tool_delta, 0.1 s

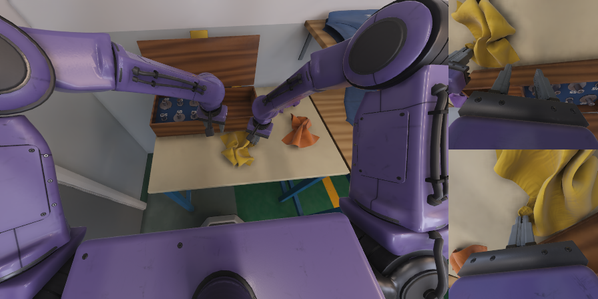R 143 587 383, 0 100 0, -92 0 38, 2. L -36 480 379, 3 98 17, -98 0 22, 48. Base. Head -6 60. Camera 608, 0 87 50, 100 0 0

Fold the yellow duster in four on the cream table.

R498494493500500494500 L488480534499493496498 B500500500
